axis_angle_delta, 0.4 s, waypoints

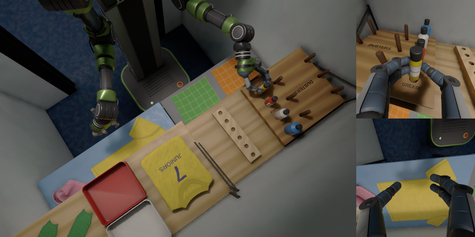R 320 -420 202, 0 0 -100, 0 100 0, 60, tips 0 -39 145, 12 38 146, -12 38 146. L 601 240 411, 89 19 -41, 19 -98 -4, 18, tips 0 17 145, 12 -18 146, -12 -17 147. Base. Camera 664 -231 1376, -16 10 -98, 57 82 0

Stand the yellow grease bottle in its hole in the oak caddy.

right position: 0.0 0.0 0.0; rotation: -0.12 -0.99 -0.01 0.1; gripper: 6.0; thumb: 0.0 0.0 0.0; index: 0.0 0.0 0.0; middle: 0.0 0.0 0.0
left position: 0.0 0.0 -1.0; rotation: 0.34 0.91 0.22 0.5; gripper: 0.3; thumb: 0.0 -1.3 -0.5; index: 0.0 1.0 -0.4; middle: 0.0 1.4 -0.5
